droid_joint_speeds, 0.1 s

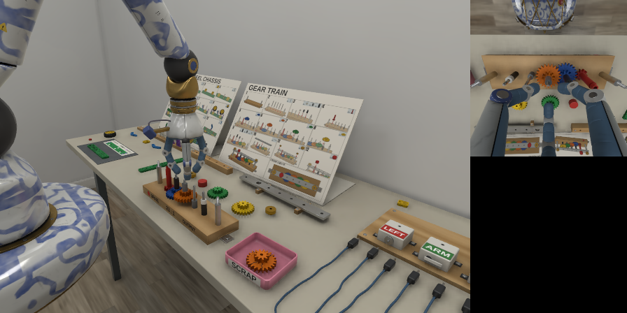R joints 10 22 17 123 -10 37 -46, 434 29 108, 0 0 -100, 51 86 0, 34, tips 0 -25 147, 22 13 147, -22 13 146. Torso joints 536. Base. Camera 65 -557 415, 62 69 -37, 74 -67 1

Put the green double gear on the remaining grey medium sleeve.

[-0.10, 0.45, -0.05, -0.75, -0.08, 0.32, 0.02, 0.75, 0.000, 0.000, 0.000, 0.000, 0.000, 0.000, 0.000, 0.000, 0.000, 0.000, 0.000, 0.000, 0.00]
